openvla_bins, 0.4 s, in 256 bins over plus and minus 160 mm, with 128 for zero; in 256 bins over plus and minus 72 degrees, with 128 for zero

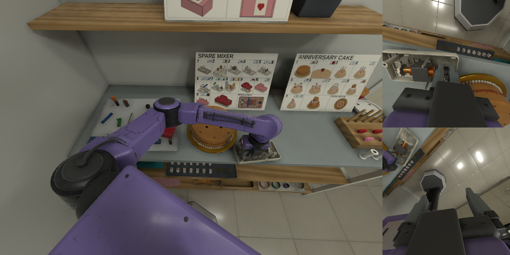R 424 132 212, 0 57 82, 86 42 -29, 94. L 244 116 616, 0 57 82, -100 -2 1, 15. Base. Head 31 55. Camera 625, 0 -57 -82

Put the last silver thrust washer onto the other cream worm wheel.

128 128 128 128 128 128 255 128 129 129 128 128 128 0 128 128 128 128 128
